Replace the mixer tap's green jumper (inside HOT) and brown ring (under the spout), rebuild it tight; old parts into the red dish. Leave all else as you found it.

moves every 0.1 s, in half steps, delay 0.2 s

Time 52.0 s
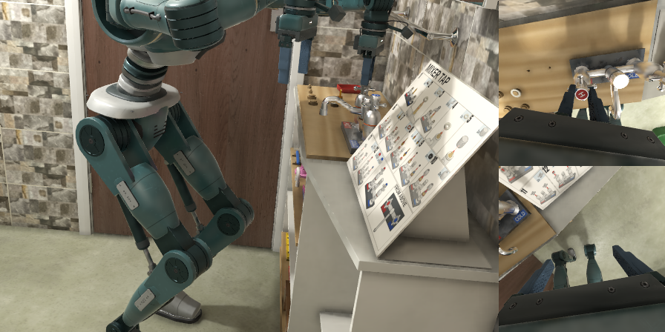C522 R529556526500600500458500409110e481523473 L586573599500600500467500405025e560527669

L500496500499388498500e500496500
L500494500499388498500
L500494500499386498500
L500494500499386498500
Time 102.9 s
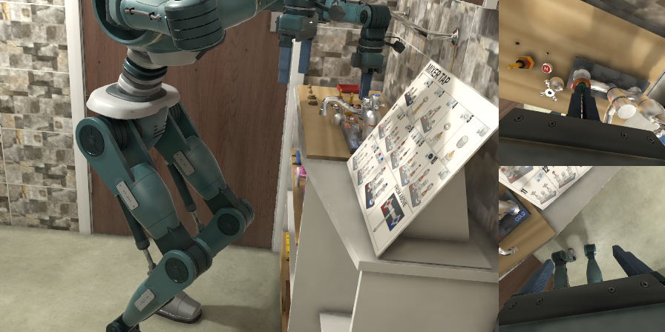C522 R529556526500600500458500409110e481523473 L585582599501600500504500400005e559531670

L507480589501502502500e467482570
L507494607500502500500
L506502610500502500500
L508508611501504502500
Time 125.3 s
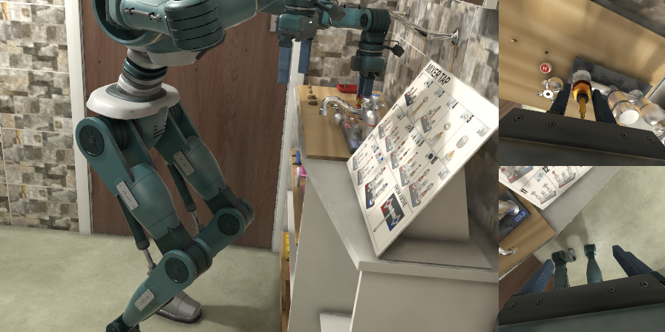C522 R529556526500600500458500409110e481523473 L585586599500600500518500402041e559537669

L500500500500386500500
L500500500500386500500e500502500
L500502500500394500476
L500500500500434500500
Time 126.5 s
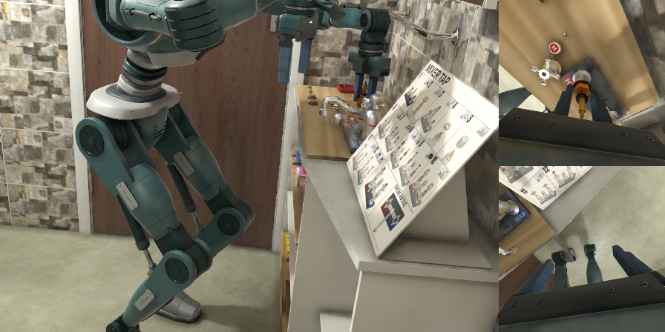C522 R529556526500600500458500409110e481523473 L585586599500600500553500415032e559537669

L500500500500614500500
L500500500500614500500e502492499
L500500500500614500500
L498500501500612500500
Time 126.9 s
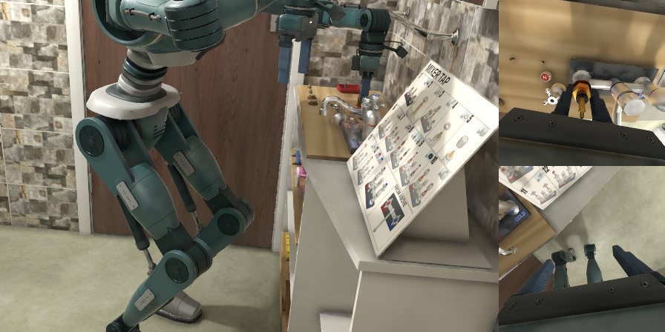C522 R529556526500600500458500409110e481523473 L585586599500600500472500404032e559536669

L498500501502612499500
L500500500502612499500
L500500500502614499500e500492503
L500500500502614499500
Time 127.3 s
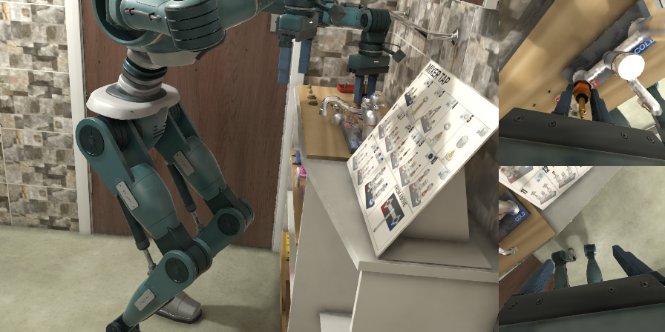C522 R529556526500600500458500409110e481523473 L585586599500600500410499456032e559535669

L500500500502612499500
L500500500499614498500
L500500500499612498500e500494503
L500500500500612497500
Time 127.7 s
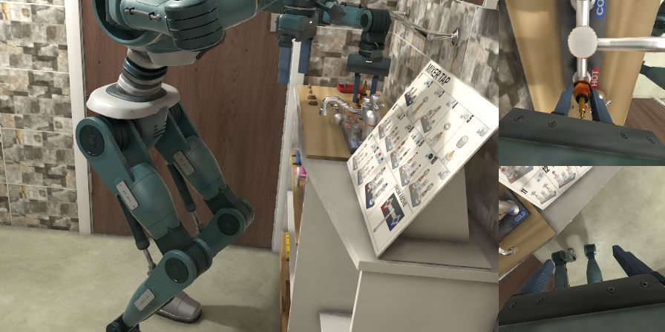C522 R529556526500600500458500409110e481523473 L585586599499600500411499546032e559534669

L500500500500604497500
L500500500499568498500
L500500500500526500500
hold
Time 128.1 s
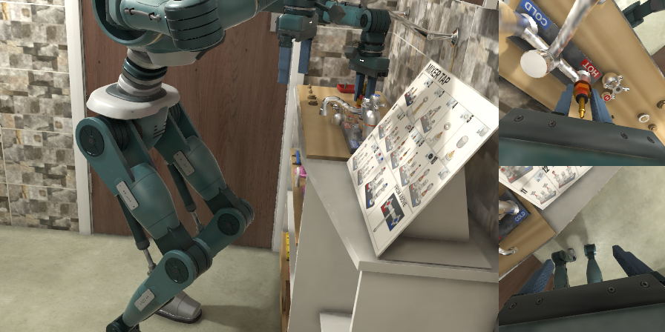C522 R529556526500600500458500409110e481523473 L585586599500600500459500591032e559533669

hold
L500500500500454500514
L500500500500406500509e500496503
L500500500500388500500
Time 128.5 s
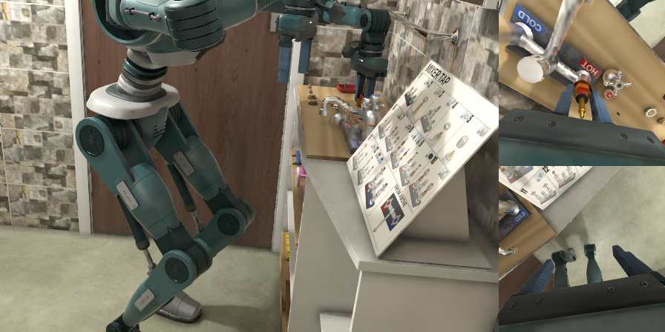C522 R529556526500600500458500409110e481523473 L585586599500600500460500592032e559533669

L501500502500388500500
L500502500500386500500
L500500500500386500500
L500500500500386500500e500498500
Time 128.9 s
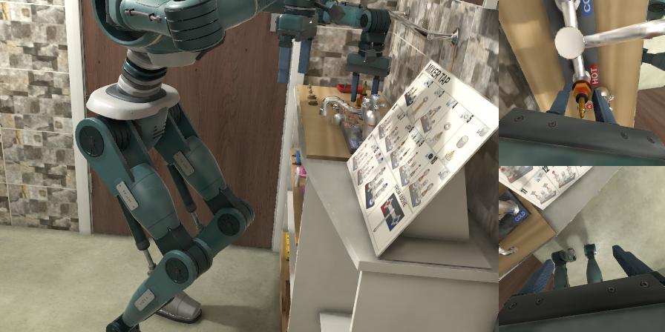C522 R529556526500600500458500409110e481523473 L585587599500600500406500534041e559534669

L500500500500388500500
L500500500500386500500
L500500500500386500500
L500500500498386501500
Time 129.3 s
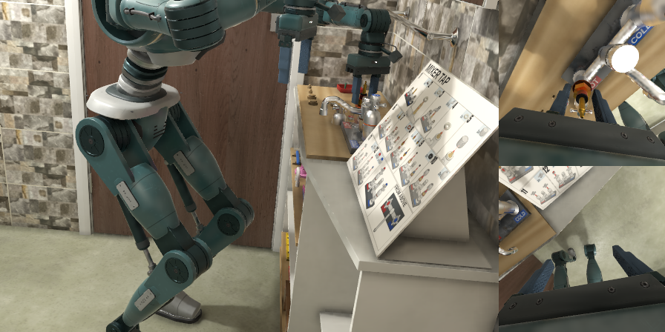C522 R529556526500600500458500409110e481523473 L585586599500600500412500453041e559534669

L500500500498388501500
L500500500500388500500e500500500
L500500500500386500500
L500500500500386500500
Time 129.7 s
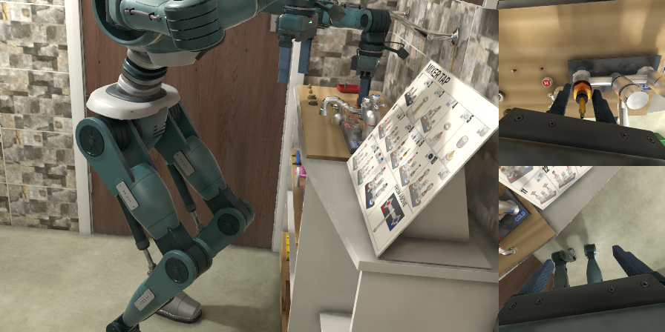C522 R529556526500600500458500409110e481523473 L585586599499600500476500403041e559536669

L500502500500386500500
L500500500500386500500e500502500
L500498500500386500500
L500500500500386500500
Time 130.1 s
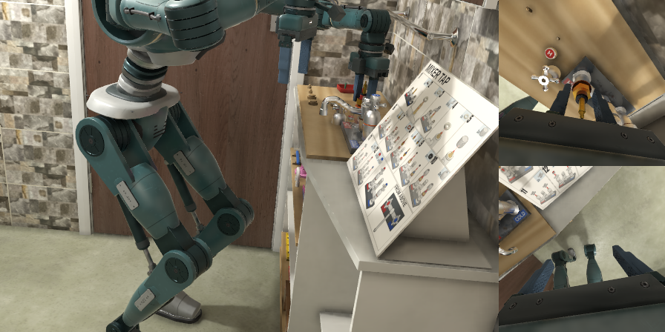C522 R529556526500600500458500409110e481523473 L586587599500600500556500417041e559537669

L500500500500396500476
L500500500500436500500
L500500500500486500500
L500500500500546500500e500492506
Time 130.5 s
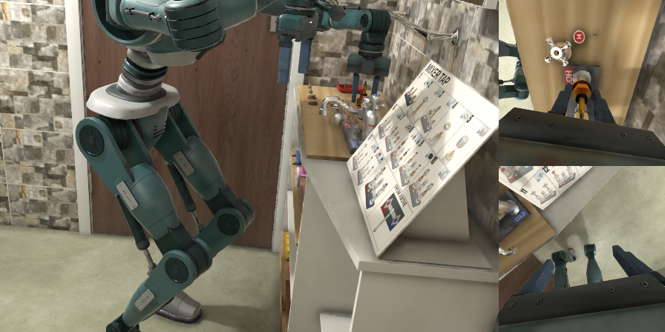C522 R529556526500600500458500409110e481523473 L585586599500600500598500480034e559538669

L500500500500590500500
L500500500500610500500
L500500500500612500500
L500500500500612500500e500494503
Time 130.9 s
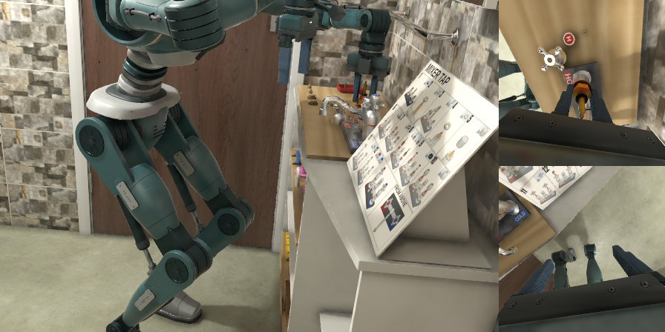C522 R529556526500600500458500409110e481523473 L585587599500600500582500443032e559537669

L500500500500612500500
L500500500500614500500
L498500501500612500500e500494503
L498500501500614500500
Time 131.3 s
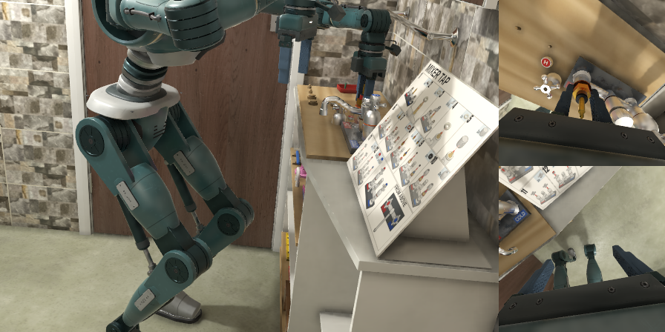C522 R529556526500600500458500409110e481523473 L586587599500600500514500401032e559536669

L498500501500612500500
L498500501500614500500e500494503
L498500501500614500500
L498500501500614500500
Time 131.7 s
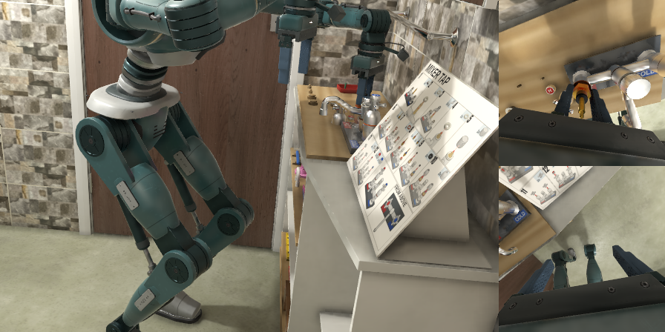C522 R529556526500600500458500409110e481523473 L586587598500600500436500423032e559536669

L498500501500612500500
L498500501500614500500e500494503
L500500503500614500500
L500500503500612500500
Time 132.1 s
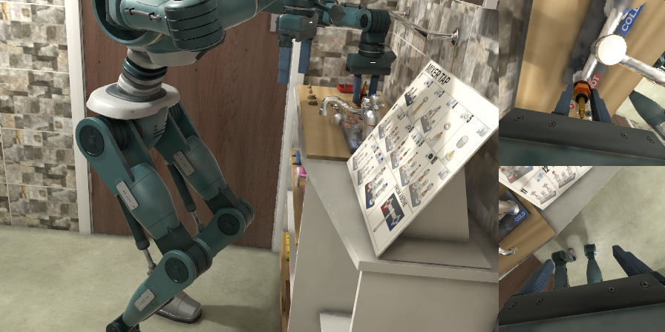C522 R529556526500600500458500409110e481523473 L585587598500600500400500496032e559535669

L501500502500612500500e500492503
L501500502500612500500
L501500502500606500500
L501500502500566500500
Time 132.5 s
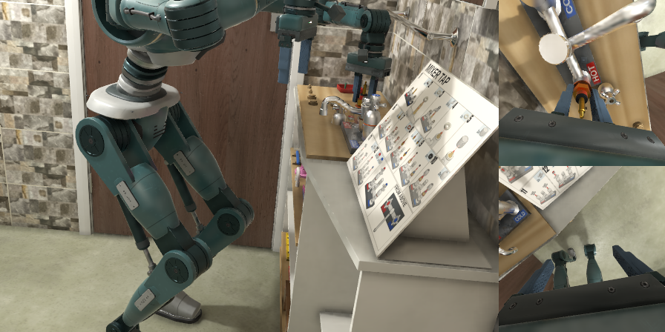C522 R529556526500600500458500409110e481523473 L585587598500600500430500571032e559534669

L501500502500524500500
hold
hold
L501500502500454500515
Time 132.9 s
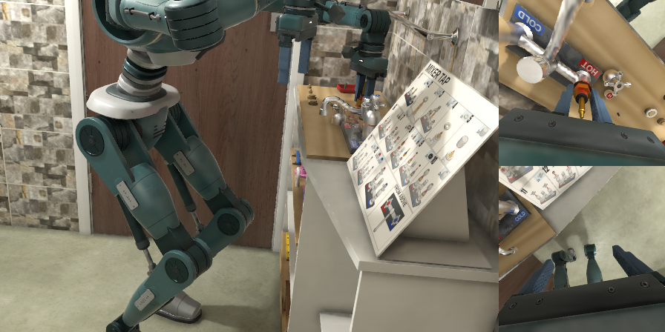C522 R529556526500600500458500409110e481523473 L585587599499600500463500593032e559533669

L501500502500406500509
L501500502500386500500e500500500
L500500500500386500500
L499500498500386500500
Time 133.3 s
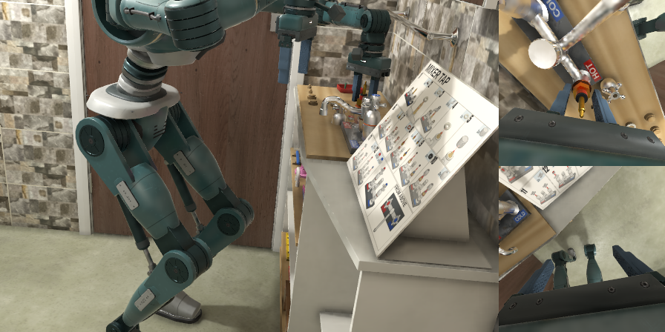C522 R529556526500600500458500409110e481523473 L586587599500600500428500569041e559534670

L499500498500386500500
L500502500500386500500e500500500
L500500500500386500500
L500498500500388500500
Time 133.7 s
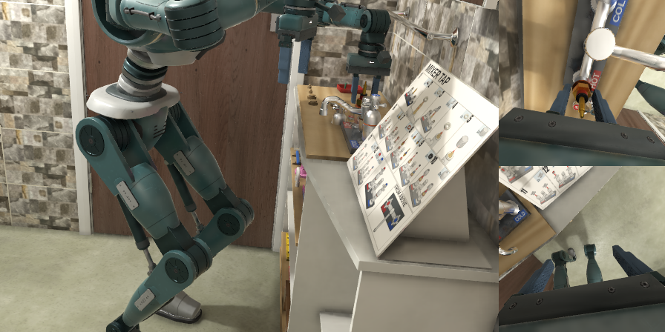C522 R529556526500600500458500409110e481523473 L585587599500600500400500492041e559535669

L499500498498388501500
L500500500498386501500e500502500
L500500500500386500500
L500500500500386500500
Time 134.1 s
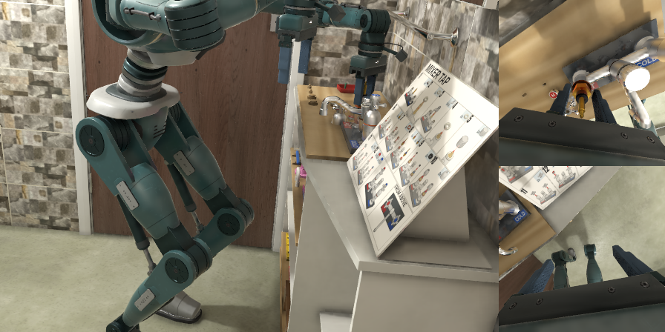C522 R529556526500600500458500409110e481523473 L585587599500600500439500421041e559535669

L500500500500388500500
L500500500500388500500e500500500
L500502500500386500500
L500500500500386500500
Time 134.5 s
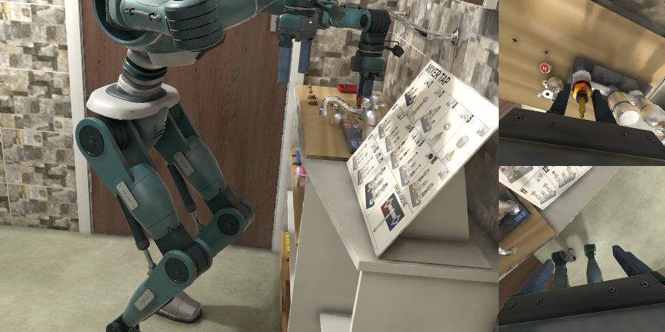C522 R529556526500600500458500409110e481523473 L585587599500600500518500402041e559536669

L500500500500386500500
L500500500500386500500
L500500500499396498476e500500500
L500500500499436498500
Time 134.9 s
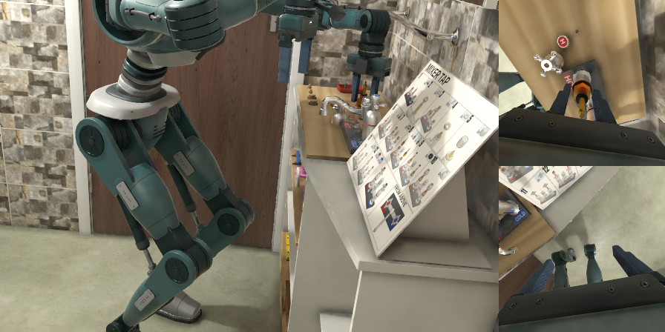C522 R529556526500600500458500409110e481523473 L585587599500600500585500448041e559537669

L500500500500486500500
L500500500500544500500
L500500500500590500500
L500500500500610500500
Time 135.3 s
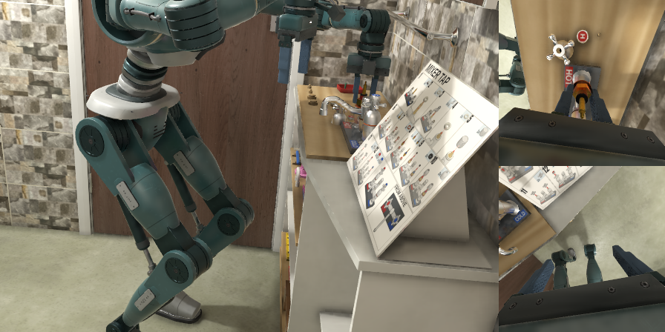C522 R529556526500600500458500409110e481523473 L585587599500600500598500478031e559537669

L500500500500612500500
L500500500500612500500e501488502
L500500500500614500500
L500500500500614500500
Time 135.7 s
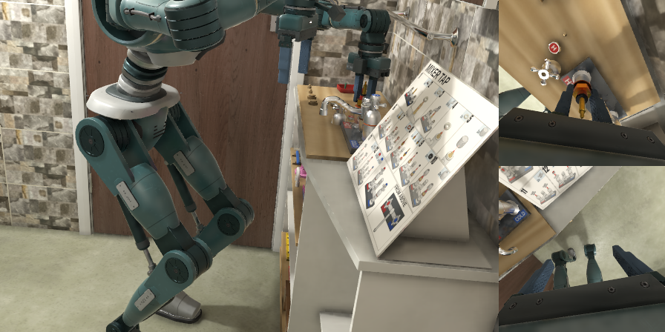C522 R529556526500600500458500409110e481523473 L585587599500600500553500415031e559537669

L500500500502612499500
L500500500502614499500
L500500500500614500500
L500500500500614500500e502492499
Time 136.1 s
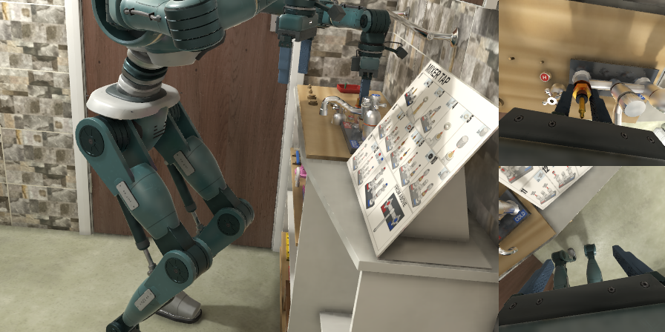C522 R529556526500600500458500409110e481523473 L585587599500600500473500404031e559536669

L500500500502614499500
L500500500502614499500
L500500500502614499500
L500500500502612499500e502492499
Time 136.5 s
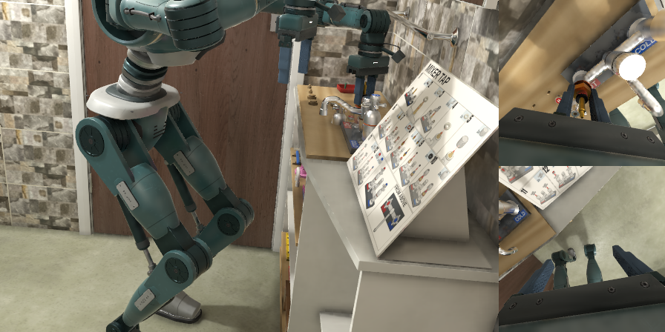C522 R529556526500600500458500409110e481523473 L585587599500600500410500456028e559535670

L500500500502614499500
L500500500500612500500
L500500500500614500500
L500500500502614499500e500492503
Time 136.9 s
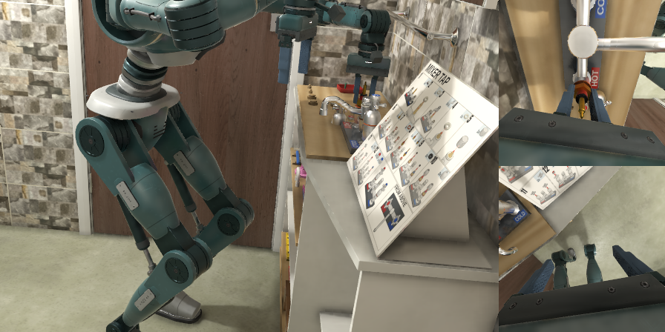C522 R529556526500600500458500409110e481523473 L585587599500600500407500537028e559534670

L500500500500604500500
L500500500500566500500
hold
L500500500500504500500
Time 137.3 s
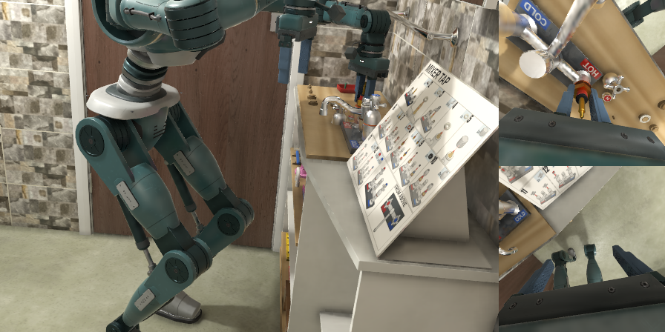C522 R529556526500600500458500409110e481523473 L585587599499600500459500591028e559533670

hold
L500500500500492500514
L500500500500454500513
L500500500500412500500
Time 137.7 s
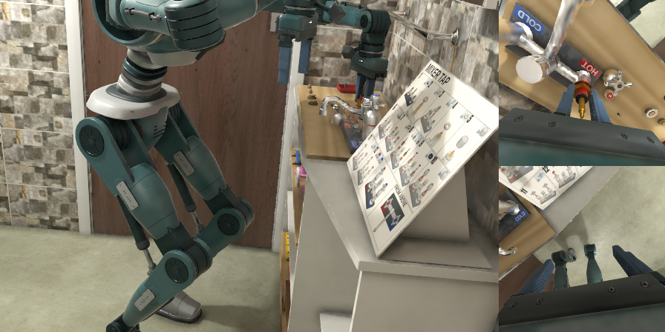C522 R529556526500600500458500409110e481523473 L585587599499600500463500593028e559533670

L500500500500390500500
L500500500500386500500e500500500
L500500500500386500500
L500500500500386500500
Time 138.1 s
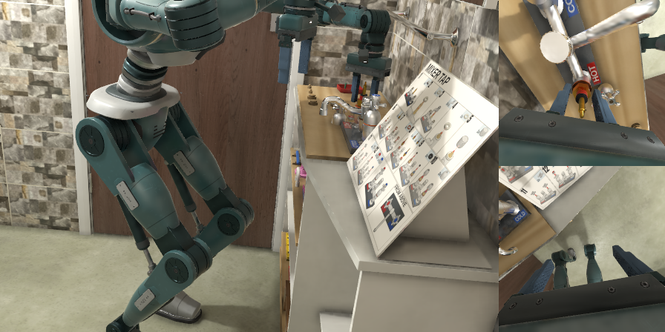C522 R529556526500600500458500409110e481523473 L585587599500600500410500543041e559534670

L500500500500386500500
L500502500500386500500e500500500
L500500500500386500500
L500498500500386500500
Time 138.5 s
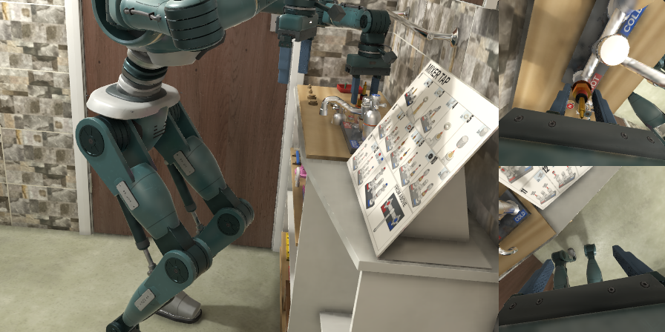C522 R529556526500600500458500409110e481523473 L585587599500600500404500472041e559535669

L500500500498388501500
L500500500498386501500
L500500500500386500500e500500500
L500500500500388500500
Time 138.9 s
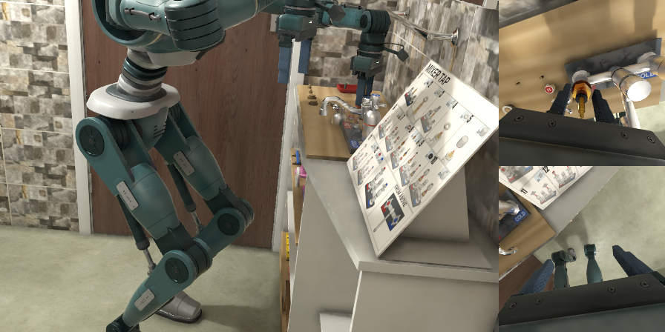C522 R529556526500600500458500409110e481523473 L585587599500600500457500410041e559536669

L500500500500388500500
L500502500500386500500
L500500500500386500500e500502500
L500500500500388500500
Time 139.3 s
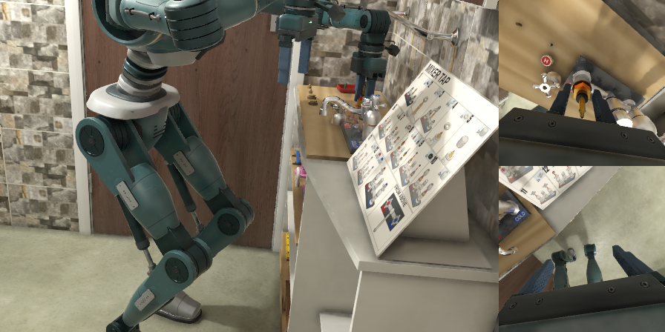C522 R529556526500600500458500409110e481523473 L585587599500600500538500407041e559537669

L500500500500386500500
L500500500500394500476
L500500500500434500500
L500500500499486498500
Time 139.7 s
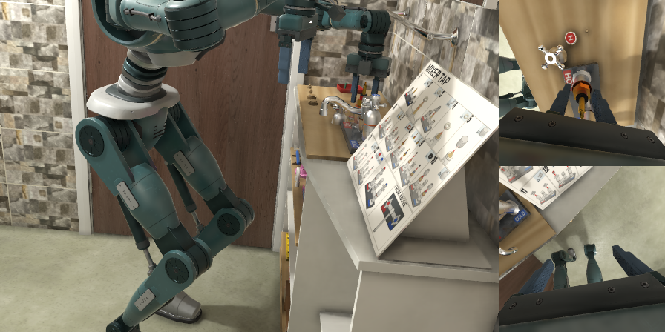C522 R529556526500600500458500409110e481523473 L585587599500600500597500474040e559538669

L500500500499546498500e500492503
L500500500500590500500
L500500500500608500500
L500500500500614500500
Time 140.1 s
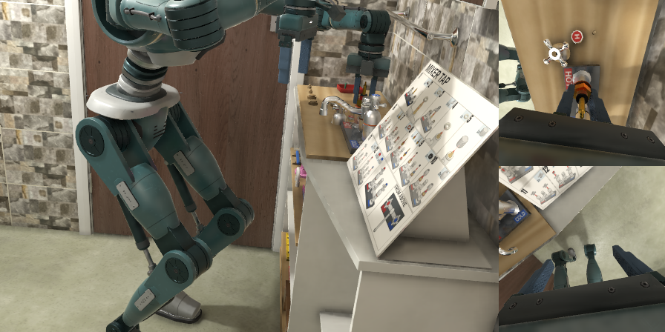C522 R529556526500600500458500409110e481523473 L585587599500600500592500462028e559538669

L500500500500614500500e501490502
L500500500500612500500
L500500500500612500500
L500500500500612500500
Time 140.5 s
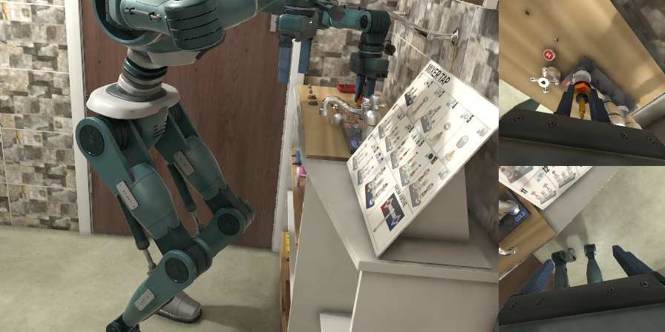C522 R529556526500600500458500409110e481523473 L585587599500600500534500406028e559537669

L500500500500614500500
L500500500500614500500e501490502
L500500500500612500500
L500500500500614500500
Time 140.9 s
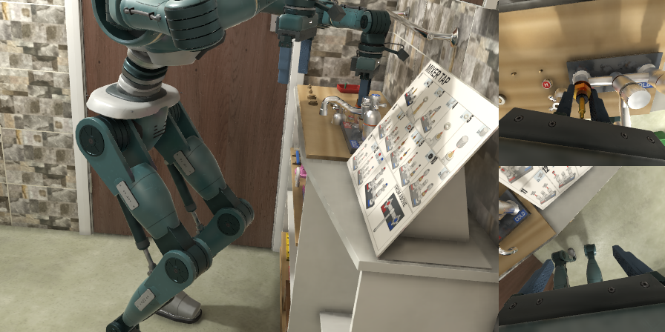C522 R529556526500600500458500409110e481523473 L585587599500600500453500412028e559536669

L500500500500612500500
L500500500500612500500
L500500500500612500500e500492503
L500500500499614498500
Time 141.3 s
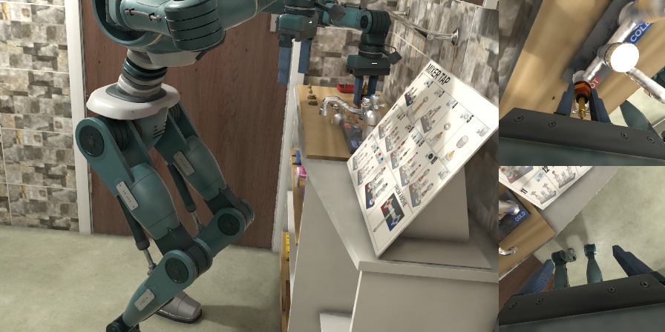C522 R529556526500600500458500409110e481523473 L585587599499600500403499475028e559535669

L500500500499614498500
L500500500499614498500
L500500500499614498500
L500500500499604498500e500492503
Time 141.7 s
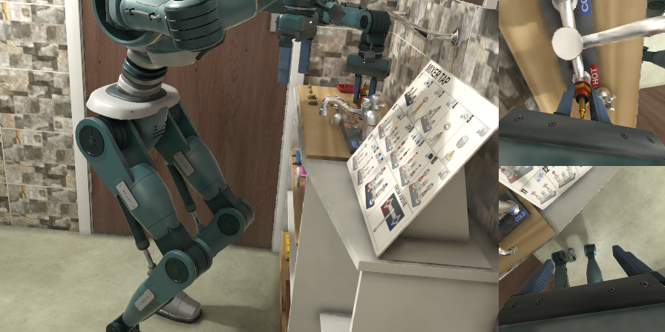C522 R529556526500600500458500409110e481523473 L585587599499600500417500555028e559534669

L500500500500566500500
L500500500500526500500
hold
hold
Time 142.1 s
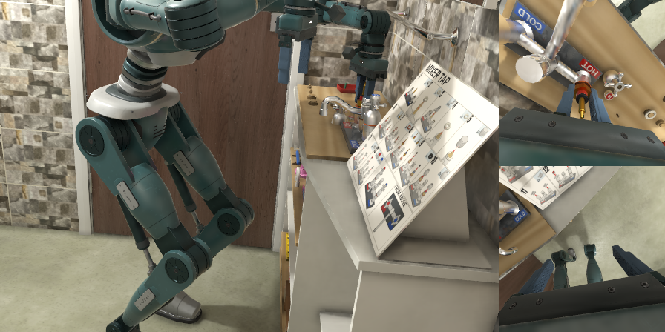C522 R529556526500600500458500409110e481523473 L585587599499600500463500593028e560533669

L500500500499452498515
L500500500499406498513
L500500500500388500500
L500500500500386500500e500500500
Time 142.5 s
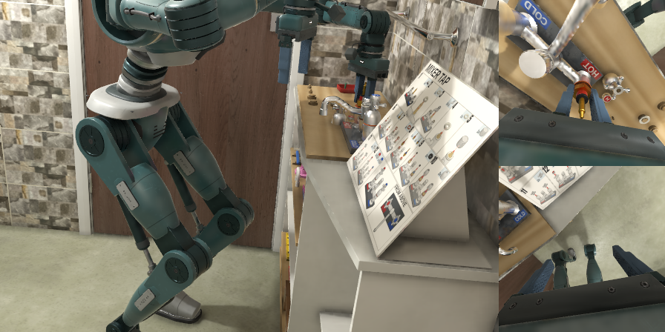C522 R529556526500600500458500409110e481523473 L585587599500600500443500582034e559533670

L500500500500386500500
L500500500500386500500
L500500500498388501500
L500500500498386501500e500502500
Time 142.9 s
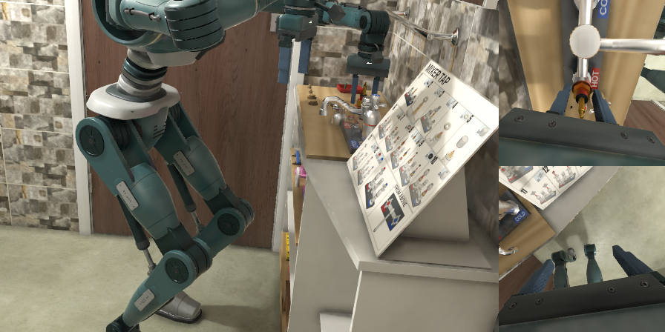C522 R529556526500600500458500409110e481523473 L585587599500600500401500513041e559534670

L500500500500386500500
L500498500500386500500
L500500500500386500500
L500500500500386500500e500500500
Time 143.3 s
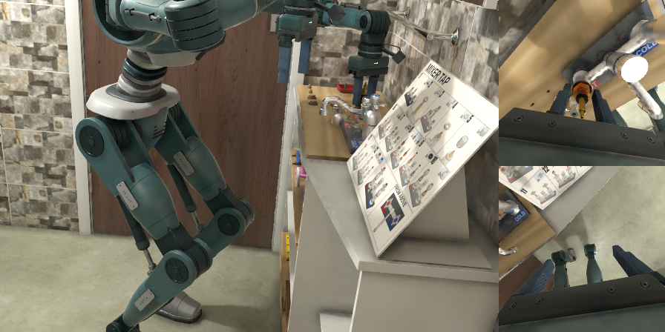C522 R529556526500600500458500409110e481523473 L585587599500600500424500435041e559535670

L500500500500388500500
L500500500498386501500
L500502500498388501500
L500500500500388500500
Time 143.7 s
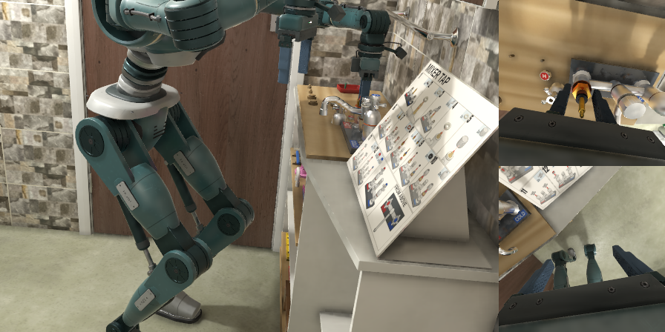C522 R529556526500600500458500409110e481523473 L585587599500600500497500400041e559536669

L500500500500386500500e500500500
L500500500500386500500
L500500500500386500500
L500500500500394500476
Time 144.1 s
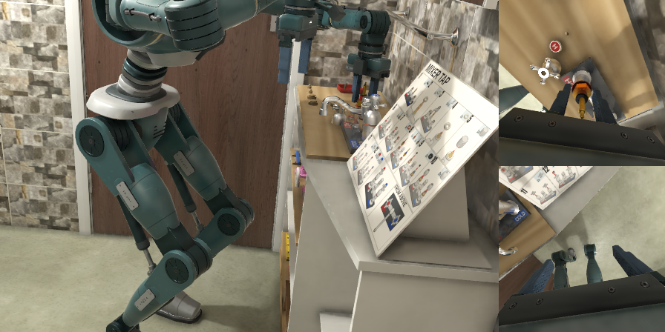C522 R529556526500600500458500409110e481523473 L585587599500600500572500431041e559537669

L500500500500436500500
L500500500500486500500
L500500500500544500500
L500500500500588500500e501488502
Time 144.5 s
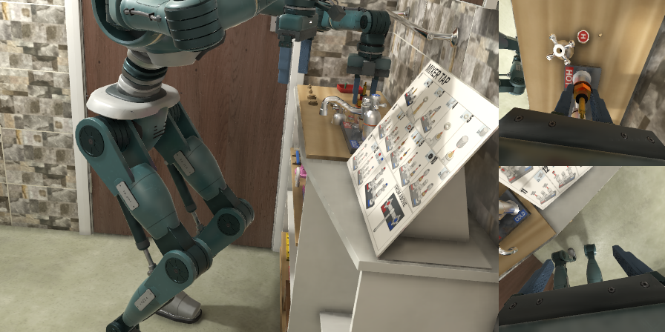C522 R529556526500600500458500409110e481523473 L585587599500600500599500484029e559538669

L500500500500608500500
L500500500500610500500
L500500500500610500500
L500500500500610500500
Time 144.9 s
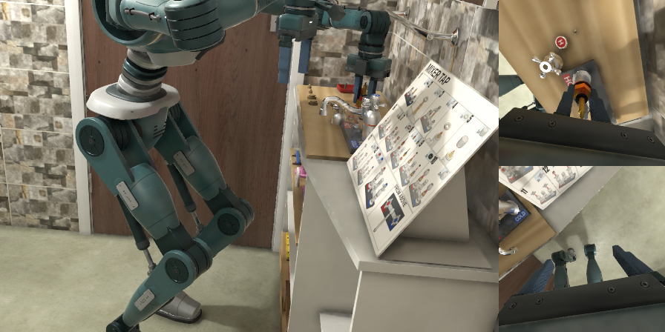C522 R529556526500600500458500409110e481523473 L585587599500600500570500429028e559537669

L500500500500610500500e500494503
L500500500500610500500
L500500500500610500500
L500500500500610500500
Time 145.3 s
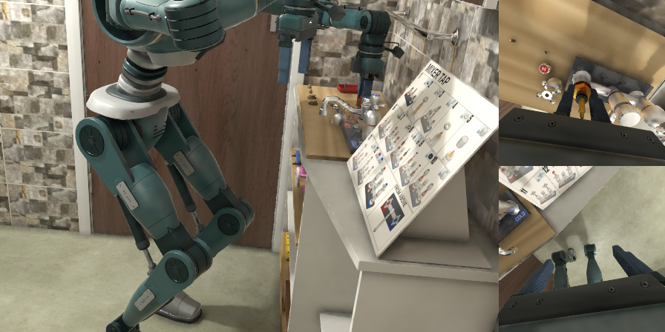C522 R529556526500600500458500409110e481523473 L585587599500600500497500400028e559536669

L498500501500610500500e501488502
L498500501500610500500
L498500501500610500500
L500500500500610500500
